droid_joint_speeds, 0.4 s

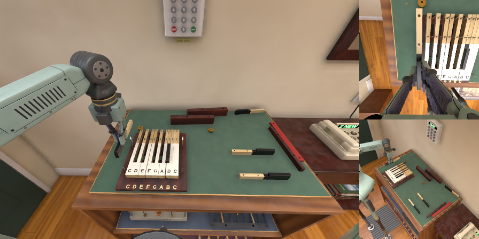R joints -65 110 70 114 64 99 -30, 629 24 155, 0 0 -100, -40 -92 0, 10. Torso joints 618. Base. Camera 234 -34 518, 71 -31 -64, -40 -92 0

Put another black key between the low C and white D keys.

[0.23, -0.01, 0.18, 0.08, 0.09, -0.17, -0.21, 1.00, 0.000, 0.000, 0.000, 0.000]
